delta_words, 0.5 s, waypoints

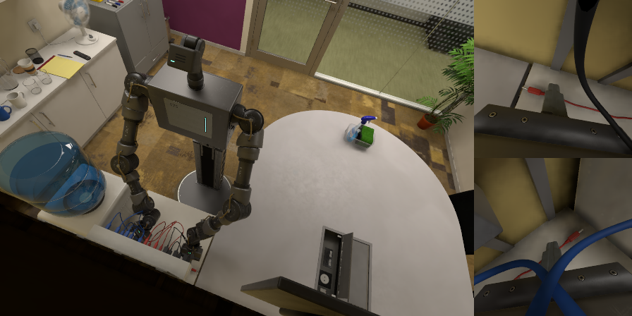R -426 1342 240, -52 71 -48, -68 0 73, 0. L -121 1340 121, -19 70 -69, -97 0 26, 0. Base. Camera 2128, 9 85 52, 99 -11 0

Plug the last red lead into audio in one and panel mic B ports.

R right 3 down 18 away 10 tipaway 0 L right 4 down 19 away 12 tipaway 0 B500500500
